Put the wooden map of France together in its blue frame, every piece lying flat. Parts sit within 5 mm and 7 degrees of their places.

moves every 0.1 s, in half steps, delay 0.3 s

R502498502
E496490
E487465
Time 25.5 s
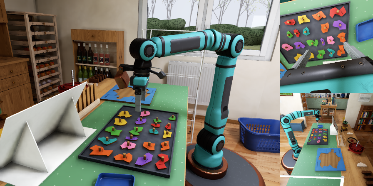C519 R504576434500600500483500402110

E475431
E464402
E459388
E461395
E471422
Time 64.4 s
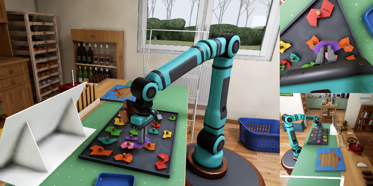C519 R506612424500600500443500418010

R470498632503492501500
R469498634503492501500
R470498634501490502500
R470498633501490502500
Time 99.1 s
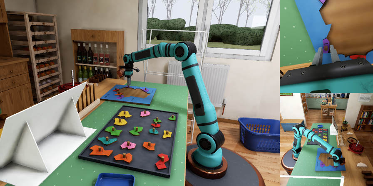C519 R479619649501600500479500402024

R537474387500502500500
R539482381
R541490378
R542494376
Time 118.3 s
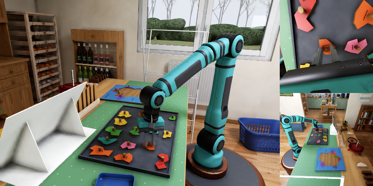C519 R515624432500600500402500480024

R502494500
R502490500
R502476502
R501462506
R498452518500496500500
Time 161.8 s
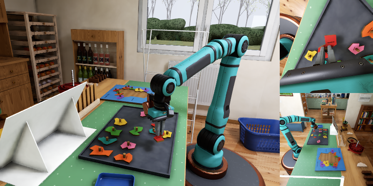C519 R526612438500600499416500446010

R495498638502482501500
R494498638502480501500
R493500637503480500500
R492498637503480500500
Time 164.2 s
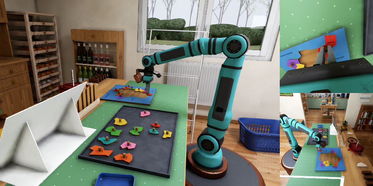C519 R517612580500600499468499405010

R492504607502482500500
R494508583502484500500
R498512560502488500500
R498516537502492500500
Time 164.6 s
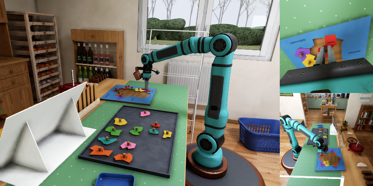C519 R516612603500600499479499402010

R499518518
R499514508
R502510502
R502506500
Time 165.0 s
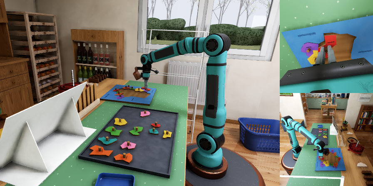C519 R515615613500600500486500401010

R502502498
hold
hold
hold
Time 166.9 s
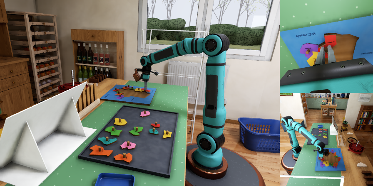C519 R515618613500600500486500401010

R502510498
R502510500
R502510500
R504508501
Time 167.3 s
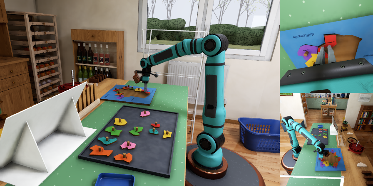C519 R515622613500600500486500401010

hold
R504500499
R502498500
hold
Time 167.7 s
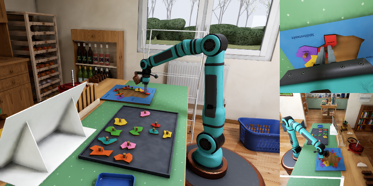C519 R515624614500600500486500401010

hold
R502498498500500500514
hold
hold
hold
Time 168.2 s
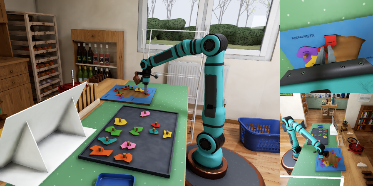C519 R515624614500600500486500401010

R502494498
R502490498
R502478498
R501462494
R504452483
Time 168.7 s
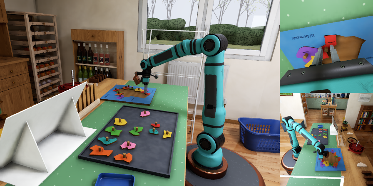C519 R516624614500600500486500401024

R506450467
R510454442500498500500
R515462415
R518472391500496500500
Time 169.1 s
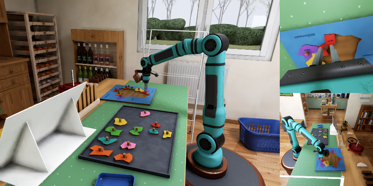C519 R516619613500600500486500401024

R520480376500496500500
R520486369500496500500
R523492366
R523496365500496500500
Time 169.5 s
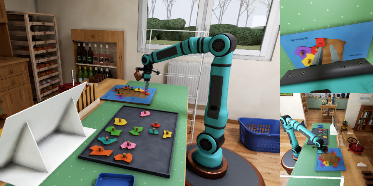C519 R518613600500600500488500401024

R522498365
R522498365498496500500
R522498367
R522498367498496500500
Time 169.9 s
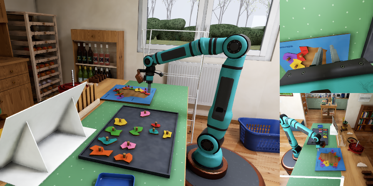C519 R521611577500600501490501401024

R521500366
R521498366498496500500
R522498366
R523498366498496500500
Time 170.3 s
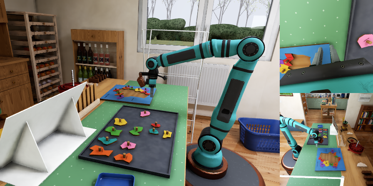C519 R525611554500600501492501400024

R521498366
R522498366498496500500
R521498367
R521498365498496502500
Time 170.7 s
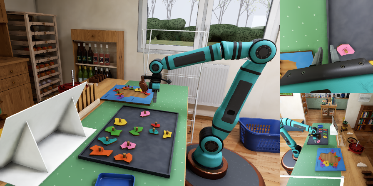C519 R528611531500600501494501400024

R522498365
R523500365498496500500
R522500365
R520498365496496500500
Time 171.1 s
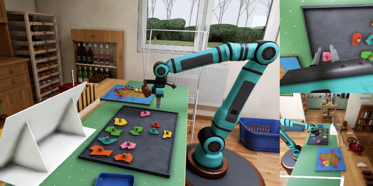C519 R532611508500600501496501400024

R521498365
R520500372498496500500
R519504384
R513508404498496500500
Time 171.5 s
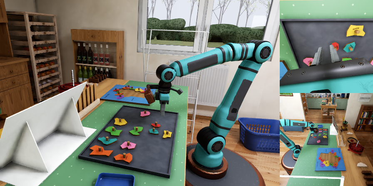C519 R535611485500600501498501400024

R512510428
R508514450
R504516470
R502516484
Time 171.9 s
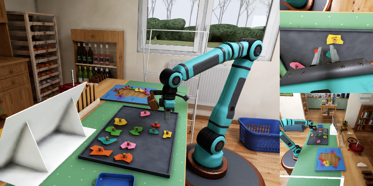C519 R539612464500600501500501400024

R502514494
R502510498
hold
hold
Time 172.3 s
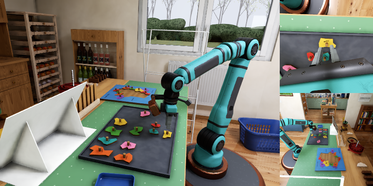C519 R539615458500600500501500400024

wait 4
R502498502
hold
hold
hold
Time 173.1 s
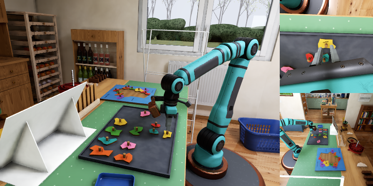C519 R539616457500600500501500400024

R502512500
R502524500
R502534500
R502532500
R502526500
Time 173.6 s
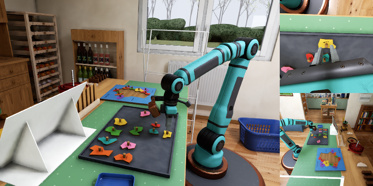C519 R539617458500600500501500400024

R502520500
hold
hold
hold
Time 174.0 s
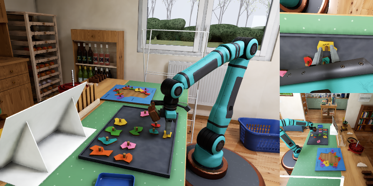C519 R539623458500600500501500400024

R500498500500500500476
hold
hold
hold
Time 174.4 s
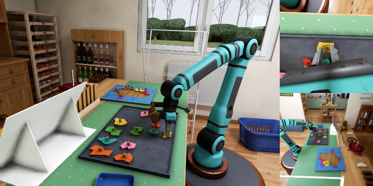C519 R540624458500600500501500400024

hold
R502494500
R502486502
R502470504
R498456508
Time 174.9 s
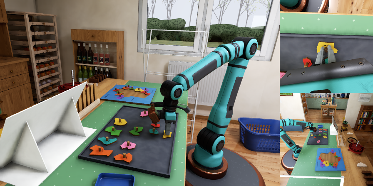C519 R539624458500600500501500400010

R492452522
R482454540500502500500
R471460566
R461468588500504500500
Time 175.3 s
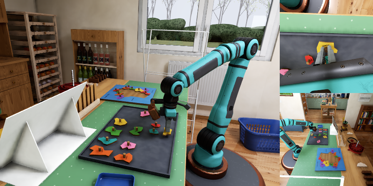C519 R539619458500600500501500400010

R452478606502504500500
R446486616502504500500
R443492621502504502500
R444496623502504502500
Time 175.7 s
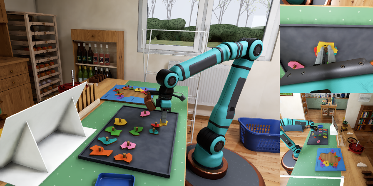C519 R534613470500600499499499400010

R443498625502506502500
R444498626
R443498626502504500500
R444498625504504500500
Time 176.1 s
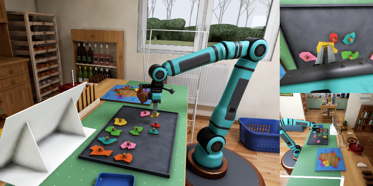C519 R524611491500600499497499400010

R442500625
R441500624502504502500
R442500624502504502500
R442500624502506500500
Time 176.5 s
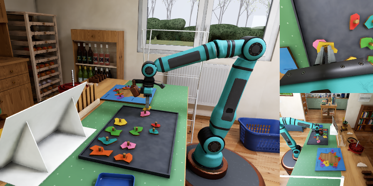C519 R513611512500600499494499400010

R443498625
R442498625502504500500
R441498624502504502500
R442500624502504502500
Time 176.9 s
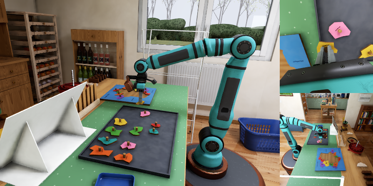C519 R503611534500600499491499400010

R443500623502504500500
R441500623502504500500
R442500624502504500500
R443498622500504500500
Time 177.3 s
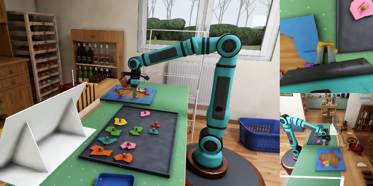C519 R493611556500600500488499401010

R444498622500504500500
R442498623502504500500
R443500623502504502500
R442498622502506502500
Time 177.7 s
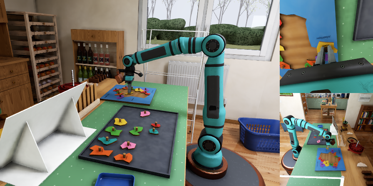C519 R483611577500600499486499401010

R442498620
R445498619502504500500
R450502606502504500500
R458504593
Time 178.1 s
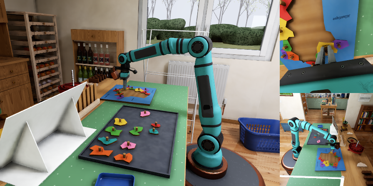C519 R472611599500600499483499401010

R466508571500504500500
R475510552
R484514532
R493514516502502502500
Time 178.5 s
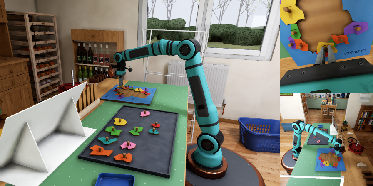C519 R464612618500600500481500402010

R497514507
R500510500
hold
hold
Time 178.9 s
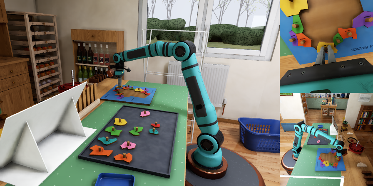C519 R461615624500600500479500402010

hold
hold
hold
hold
R502496498
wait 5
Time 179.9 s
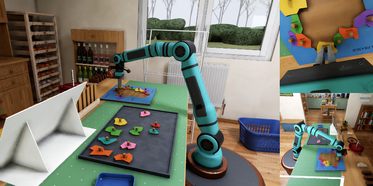C519 R461617624500600500479500402010

R503506497
R503516495
R503522495
R502522498
R502516498
R502512500
R502510498
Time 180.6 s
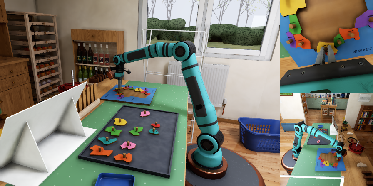C519 R461619623500600500479500402010

R500510498
R499508496
R499506496
R499502496
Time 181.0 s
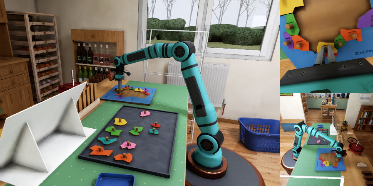C519 R461622623500600500479500402010

R499500496
R499498496
hold
hold
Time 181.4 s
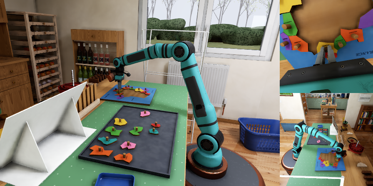C519 R461624623500600500479500402010

hold
R502498498500500500514
hold
hold
hold
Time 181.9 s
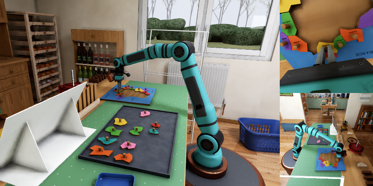C519 R460624623500600500479500402010

R502494498
R502488498
R502476498
R503462495
R507452484500506500500
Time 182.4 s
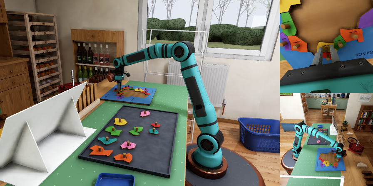C519 R460624623500600500479500402024

R513450466500512500500
R520454442500518500500
R527460417500522500500
R534470395500526500500
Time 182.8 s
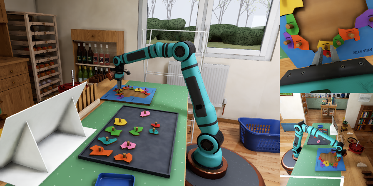C519 R461619622500600500478500402024

R538478379500528500500
R538488370500528500500
R536494365500528500500
R534496363500528500500
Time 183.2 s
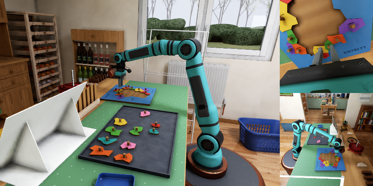C519 R465613610500600500466500406024

R531496363500528500500
R530496361498528501500
R526498361498528501500
R524498362498528501500
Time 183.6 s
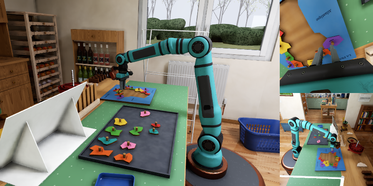C519 R471611587500600501451500413024

R519498363500528500500
R516496362499528498500
R515496361499528499500
R511496360497530500500
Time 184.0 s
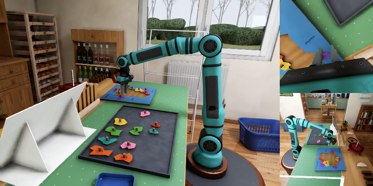C519 R475611563499600501436500423024

R508498360499530501500
R503498361499528502500
R502498360500528500500
R498498361498528499500
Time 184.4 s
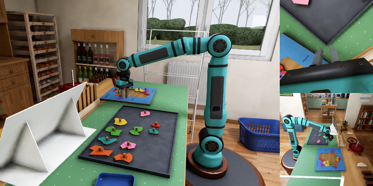C519 R478611539500600501424501435024

R495498361498528499500
R491498360497528501500
R490496361497528501500
R486496362497528501500
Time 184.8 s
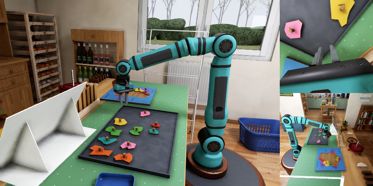C519 R478611514500600501414501449024

R482498362498528499500
R479498362498528499500
R478498362498528499500
R474498364498528501500
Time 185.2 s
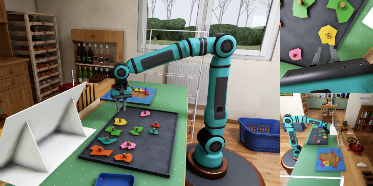C519 R477611490500600501406500465024

R472498364498528501500
R471498372498528500500
R472500387498528500500
R475506409498526500500
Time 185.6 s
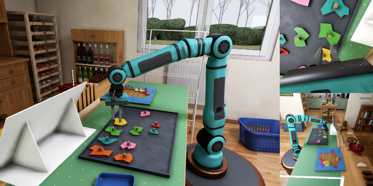C519 R473611466500600501402500481024

R480510431498522500500
R487514454498516500500
R494516474
R498516488500504500500
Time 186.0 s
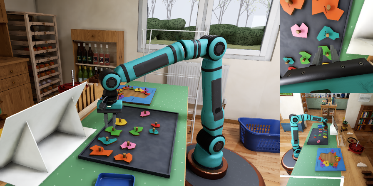C519 R468612446500600501400500498024

R500512496
R502508498
hold
hold
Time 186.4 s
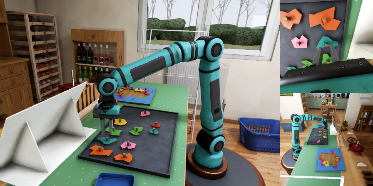C519 R466615439500600500400500506024

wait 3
R502498504
R502498506
hold
hold
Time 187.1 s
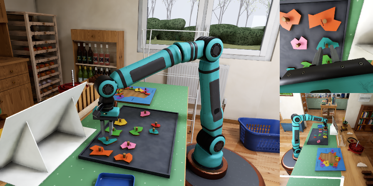C519 R466616439500600500400500506024

hold
R502508502
R502522502
R500532502
